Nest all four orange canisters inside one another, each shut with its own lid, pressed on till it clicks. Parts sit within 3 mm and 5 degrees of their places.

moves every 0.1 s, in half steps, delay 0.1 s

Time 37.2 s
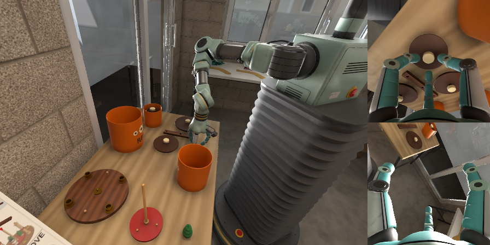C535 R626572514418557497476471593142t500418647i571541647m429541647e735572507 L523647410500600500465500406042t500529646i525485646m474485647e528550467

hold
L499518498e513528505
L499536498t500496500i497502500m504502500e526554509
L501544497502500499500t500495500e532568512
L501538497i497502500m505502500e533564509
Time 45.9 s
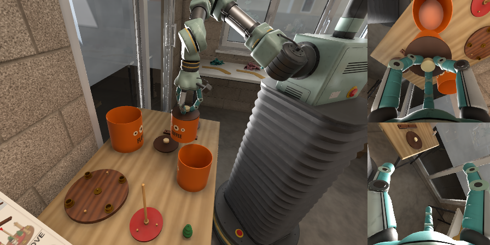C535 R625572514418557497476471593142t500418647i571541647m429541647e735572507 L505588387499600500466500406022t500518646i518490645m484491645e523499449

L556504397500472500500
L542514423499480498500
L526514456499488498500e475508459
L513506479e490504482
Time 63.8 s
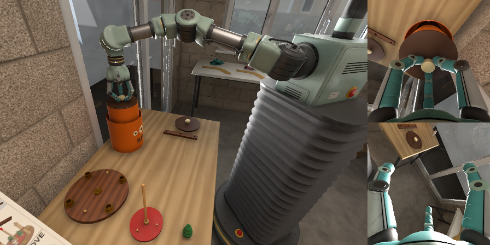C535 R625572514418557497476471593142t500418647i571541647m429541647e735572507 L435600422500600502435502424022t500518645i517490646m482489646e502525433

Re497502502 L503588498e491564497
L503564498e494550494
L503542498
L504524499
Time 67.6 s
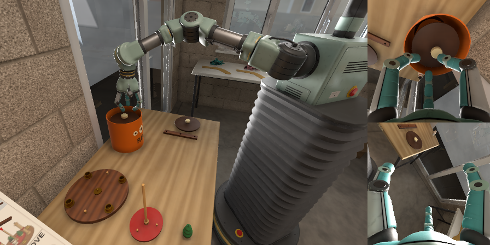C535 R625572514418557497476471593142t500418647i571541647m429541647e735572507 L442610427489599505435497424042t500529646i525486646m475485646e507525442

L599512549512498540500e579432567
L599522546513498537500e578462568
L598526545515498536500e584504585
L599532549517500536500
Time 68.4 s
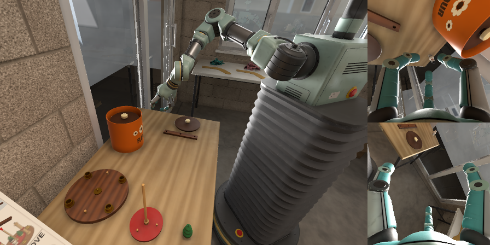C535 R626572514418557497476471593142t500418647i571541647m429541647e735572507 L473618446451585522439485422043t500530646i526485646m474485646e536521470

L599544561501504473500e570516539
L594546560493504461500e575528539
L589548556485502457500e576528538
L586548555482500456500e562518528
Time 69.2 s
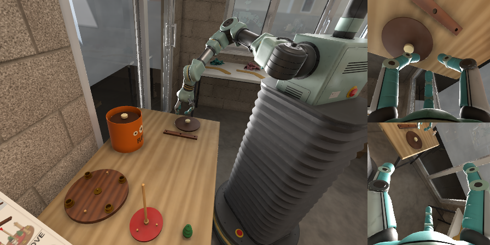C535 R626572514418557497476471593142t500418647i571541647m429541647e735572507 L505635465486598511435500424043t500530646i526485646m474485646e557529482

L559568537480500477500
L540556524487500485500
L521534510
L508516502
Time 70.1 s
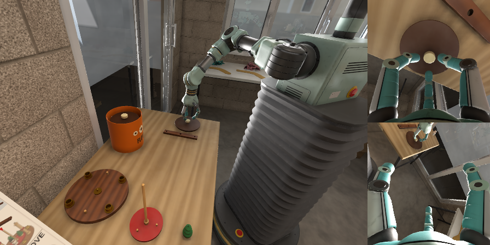C535 R626572514418557497476471593142t500418647i571541647m429541647e735572507 L515647471500600500435500424043t500530646i526485646m474485646e562538484

hold
L495498496
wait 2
L499500498
hold
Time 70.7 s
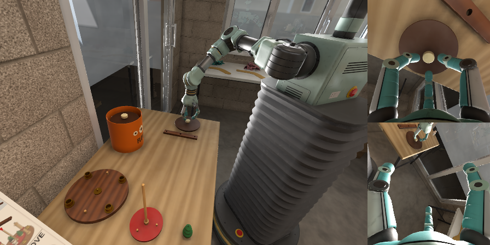C535 R626572514418557497476471593142t500418647i571541647m429541647e735572507 L514647471500600500435500424043t500530646i526485646m474485646e561538484

hold
hold
L501516497
L501534494t500496500i497501500m503502500
L501544494t500495500i496502500m504502500
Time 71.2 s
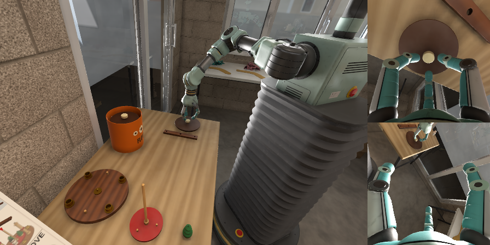C535 R626572514418557497476471593142t500418647i571541647m429541647e735572507 L514648471500600500435500424043t500530646i526485646m474485646e561539484

L501538494m504502500
L499524498t500495500i496502500m504502500e507536500
Lt500496500i496502500m504502500e517530503
Lt500496500m504502500
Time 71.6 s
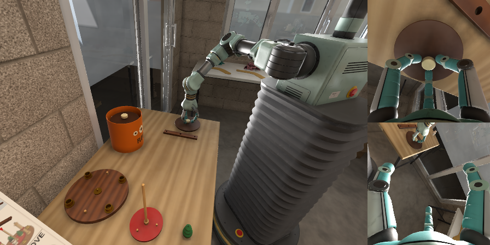C535 R626572514418557497476471593142t500418647i571541647m429541647e735572507 L515655471500600500435500424033t500524646i522487646m479488646e561545484

Lt500495500i496502500m504502500
Lt500501500i496502500m504502500
L501498497500500500500t500499500i499501500m501501500
Lt500488494i486509492m515509491
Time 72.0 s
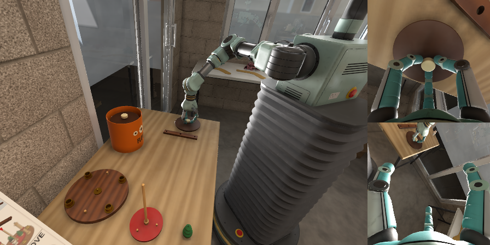C535 R626572514418557497476471593142t500418647i571541647m429541647e735572507 L515655471500600500435500424027t500521647i519489647m482489647e563547484

Lt500476487i473516482m527516481
Lt500470482i465520473m535520472
L499492498i466519474
L498470497t500472483m533520474
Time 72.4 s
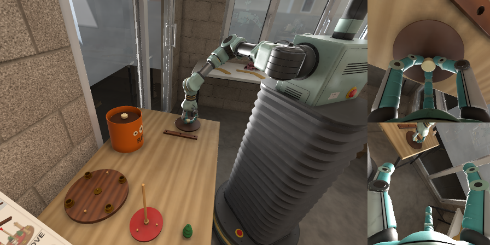C535 R626572514418557497476471593142t500418647i571541647m429541647e735572507 L515655471500600500435500424022t500519646i517490646m484490646e563547484

L495440496
L487406492e497424499
L477382487e492408496
L459372475e477398487
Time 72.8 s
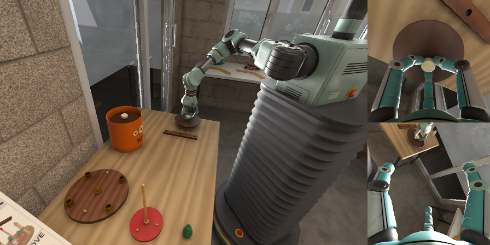C535 R626572514418557497476471593142t500418647i571541647m429541647e735572507 L513643470500600500435500424022t500519645i517490646m484490646e563537484

L443374466e461404478
L426384456
L413392450
L403406445
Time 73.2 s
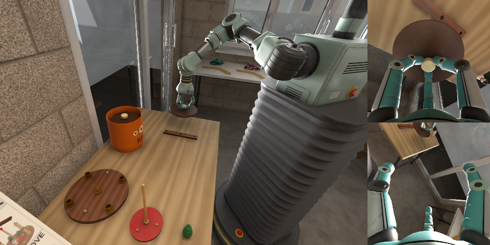C535 R626572514418557497476471593142t500418647i571541647m429541647e735572507 L504626465500600500435500424022t500519645i517490646m484490646e558525482

L395418441
L390428437e411466447
L384436436e406474440
L382446433e403484435
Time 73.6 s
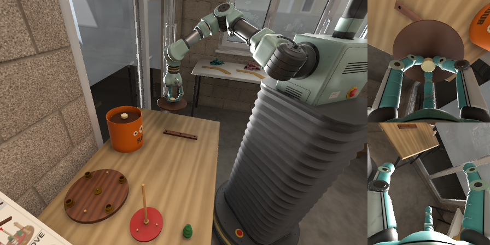C535 R626572514418557497476471593142t500418647i571541647m429541647e735572507 L487612456500600500435500424022t500519645i517490646m484490646e545516474

L379452432
L378460430
L376466432
L375472430
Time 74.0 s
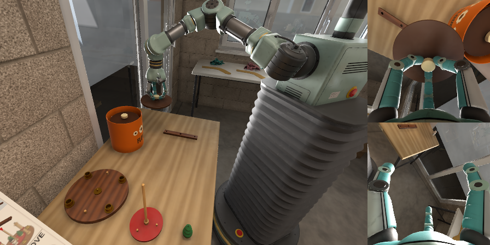C535 R626572514418557497476471593142t500418647i571541647m429541647e735572507 L467605445500600500435500424022t500519645i517489646m484490646e529514463

L375476430
L378484430
L382488433
L399498443
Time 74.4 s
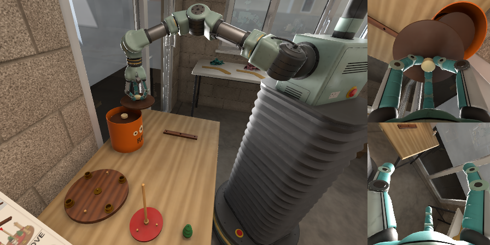C535 R625572514418557497476471593142t500418647i571541647m429541647e735572507 L446602434501600500435500424022t500519645i517489646m484490646e513519449

L421502455
L452504472t500473484i467520474m532521474
hold
hold
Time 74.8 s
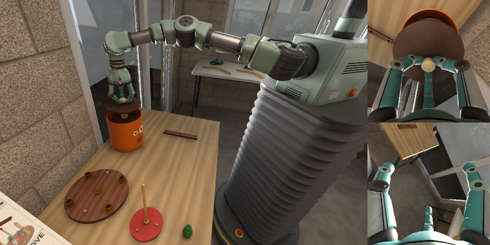C535 R625572514418557497476471593142t500418647i571541647m429541647e735572507 L433603427501600500435500424022t500519645i517490646m484490646e502529434

hold
L504494499501500502500
hold
hold
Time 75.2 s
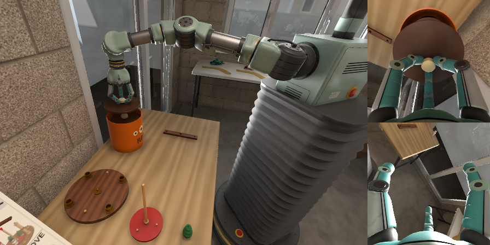C535 R625572514418557497476471593142t500418647i571541647m429541647e735572507 L433603427500600500435500424022t500519645i517490646m484490646e502529433

hold
hold
hold
L507494500
L509494499
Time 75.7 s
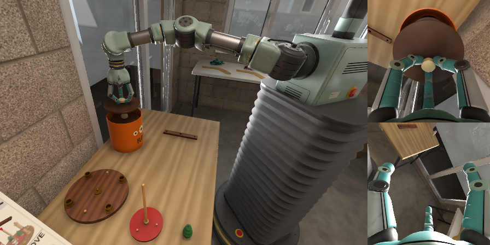C535 R625572514418557497476471593142t500418647i571541647m429541647e735572507 L433603427500600500435500424022t500519645i517490646m484490646e502529433

L507494500
hold
hold
L509510484
L513526469e499504498
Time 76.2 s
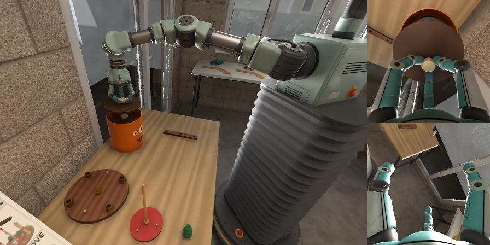C535 R625572514418557497476471593142t500418647i571541647m429541647e735572507 L433603427500600500435500424022t500519645i517490646m484490646e502528433

L515540465e499510498
L512542475e495518496
L507536486i468521473m532521474e495522496
L506530494
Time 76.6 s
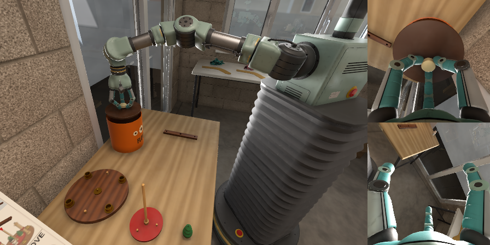C535 R625572514418557497476471593142t500418647i571541647m429541647e735572507 L435608423500600500435500424022t500519645i517490645m484490646e502529433

L503524498
L504522499
L503520498
L503520498
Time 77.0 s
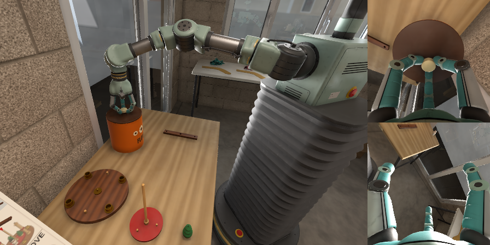C535 R625572514418557497476471593142t500418647i571541647m429541647e735572507 L435614422500600500435500424022t500519646i517490645m483490646e501532433

L503528498
L502534499
L502534499t500472483i468519476m534519474
L501530497
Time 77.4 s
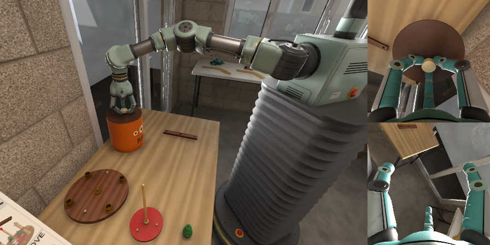C535 R626572514418557497476471593142t500418647i571541647m429541647e735572507 L435614422498600500435499424022t500520645i517491644m483491645e501534433

L501514497
L501498497
L502496499
hold
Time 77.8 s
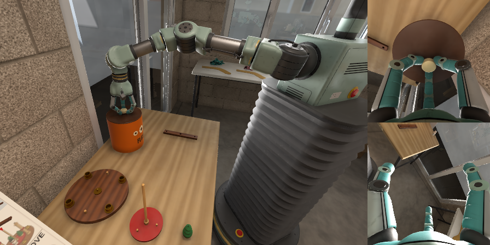C535 R626572514418557497476471593142t500418647i571541647m429541647e735572507 L435614422499600500435499424022t500520645i517490645m484491645e501534432

L503498498
L503498498500500500500
hold
hold
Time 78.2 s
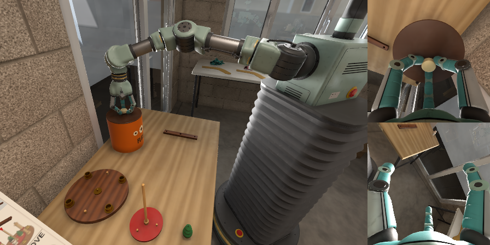C535 R625572514418557497476471593142t500418647i571541647m429541647e735572507 L435614422500600500435500424022t500519645i517490645m484491645e501533433

L503496498
L503494498t500478489i474515483m526515482
Lt500492497i490506496m510506496
Lt500501500i501500500m499500500
L503494498t500502500i501499500m499499500
Lt500503499i502499499m498499499
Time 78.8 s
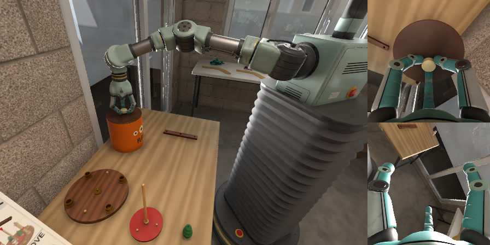C535 R625572514418557497476471593142t500418647i571541647m429541647e735572507 L435614422500600500435500424026t500521646i518489646m482490646e501533433

hold
Li502499500
Lm499499500
L503492501
L503472501
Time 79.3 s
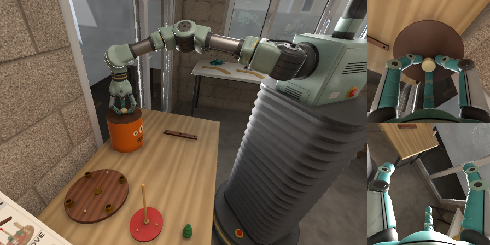C535 R625572514418557497476471593142t500418647i571541647m429541647e735572507 L435614422500600500435500424031t500524645i521488645m480488645e501533433

L503450501501500502500t500501501i501499500m498499500
L507434500503500515500t500502502i502499501m498499501
L513432498505500528500t500507501i506497501m494497501
L519434499507500539500t500512501i510494501m489494501
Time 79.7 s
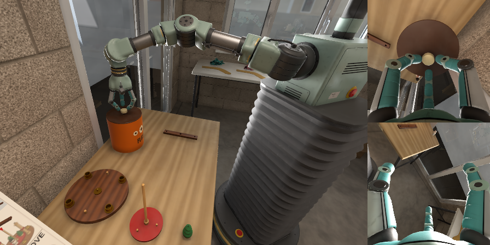C535 R625572514418557497476471593142t500418647i571541647m429541647e735572507 L435607422496600501435498424034t500525646i522487646m478487646e502528434

L524438496508500543500i509495500
L525444495509500545500i506496500e556398530
L526448492507500546500
L528450491506500544500t500501500
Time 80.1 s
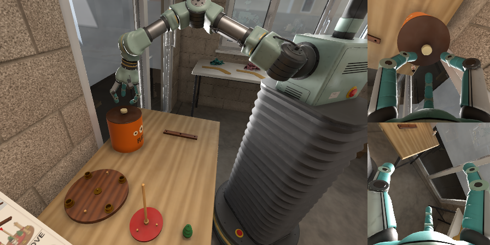C535 R626572514418557497476471593142t500418647i571541647m429541647e735572507 L438597423472596506437487423056t500536647i531482646m468482647e511511442

L530452491506500542500
L530456491505500535500
L526462492505498528500e530444487
L517476493e520468494
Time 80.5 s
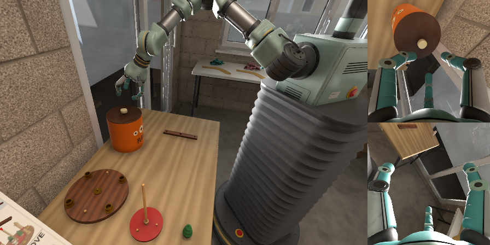C535 R625572514418557497476471593142t500418647i571541647m429541647e735572507 L441589422451587509441475423058t500537647i532481646m468482647e519495440

L509486496e509486496
L503496498499500503500e503498501
Le501502504
hold
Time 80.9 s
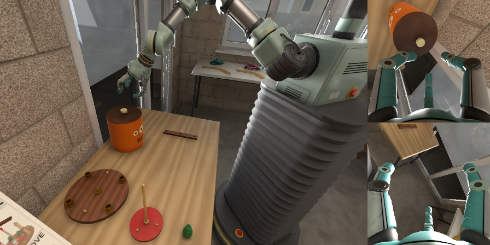C535 R625572514418557497476471593142t500418647i571541647m429541647e735572507 L443587421446584509443472422058t500537647i532481646m468482647e521491439

hold
hold
hold
hold
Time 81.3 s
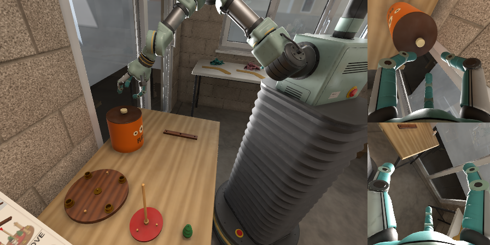C535 R625572514418557497476471593142t500418647i571541647m429541647e735572507 L443587421446584509443472422058t500537647i532481646m468482647e521491439

hold
L501498497
hold
hold
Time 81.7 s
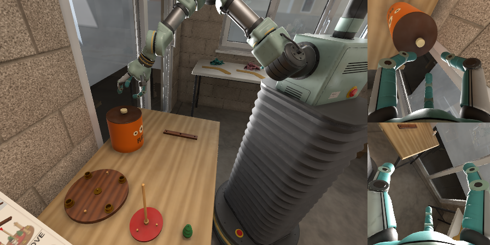C535 R625572514418557497476471593142t500418647i571541647m429541647e735572507 L443587421446584509443472422058t500537647i532481646m468482647e521491439

done
